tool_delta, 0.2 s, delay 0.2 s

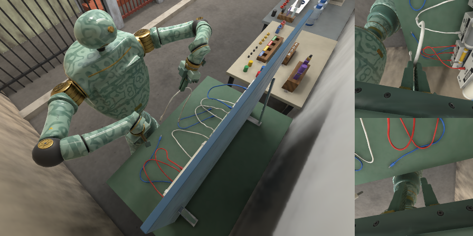R -231 794 352, -10 99 10, -65 1 -76, 30. L -14 635 549, -38 90 -22, 49 -1 -87, 5. Base. Camera 1859, -5 86 51, 100 6 0

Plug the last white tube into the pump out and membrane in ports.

L500500500500500500495 B500500500
